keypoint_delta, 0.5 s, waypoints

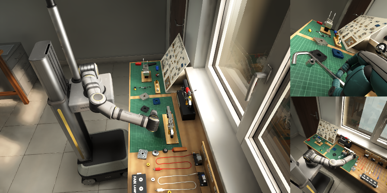R -14 957 825, -22 91 35, 39 -24 89, 0, tips 15 29 90, 16 45 92, 5 38 53. Base. Camera 998, -3 68 73, 100 5 0

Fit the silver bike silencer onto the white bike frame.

R537524453428397593438406576t501505498i501494497m500500500
